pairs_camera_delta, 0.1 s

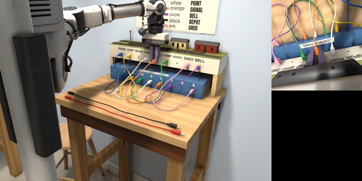R 85 -141 1059, 0 92 39, -84 -21 49, 11. Base. Camera 407, 1 -92 -38

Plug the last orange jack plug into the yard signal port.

position x=+3 y=-3 z=+4 rotation rx=+0.2 ry=+0.0 rz=-0.1 grip=-11
